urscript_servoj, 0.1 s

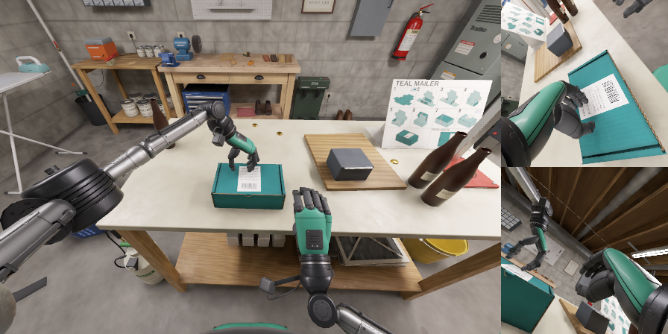R joints -11 43 -49 126 82 63 -76, 384 -123 1047, 95 -4 -32, 32 3 95, 22, tips 15 28 124, 21 65 126, 4 65 125, -13 66 121, -27 68 109. L joints 68 17 -64 61 82 -74 -47, 558 29 999, -3 15 -99, -14 98 15, 40, tips 15 -19 124, 21 -74 126, 4 -75 125, -12 -75 122, -28 -77 109. Torso joints 375. Base. Head 0 42. Camera 94 -1 1438, 73 0 -69, 0 -100 0
servoj([-0.1887, 0.7511, -0.8520, 2.1988, 1.4378, 1.0937, -1.3263]) # right
rq_move(197) # right
set_thumb([0.015, 0.028, 0.124]) # right
set_index([0.021, 0.065, 0.126]) # right
set_middle([0.004, 0.065, 0.125]) # right
set_ring([-0.013, 0.066, 0.121]) # right
set_little([-0.027, 0.068, 0.109]) # right
servoj([1.1826, 0.3024, -1.1128, 1.0585, 1.4310, -1.2972, -0.8171]) # left
rq_move(149) # left
set_thumb([0.015, -0.019, 0.124]) # left
set_index([0.021, -0.074, 0.126]) # left
set_middle([0.004, -0.075, 0.125]) # left
set_ring([-0.012, -0.075, 0.122]) # left
set_little([-0.028, -0.077, 0.109]) # left
set_torso([0.375])
set_base([0.000, 0.000, 0.0000])
set_head([-0.0016, 0.7326])

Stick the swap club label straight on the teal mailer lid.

servoj([-0.1854, 0.7491, -0.8511, 2.1951, 1.4409, 1.0904, -1.3256]) # right
rq_move(196) # right
set_thumb([0.015, 0.029, 0.124]) # right
set_ring([-0.013, 0.065, 0.121]) # right
servoj([1.1761, 0.2879, -1.1148, 1.0257, 1.4234, -1.2798, -0.8409]) # left
rq_move(148) # left
set_little([-0.027, -0.077, 0.109]) # left
set_base([0.000, 0.000, -0.0001])
set_head([-0.0027, 0.7325])
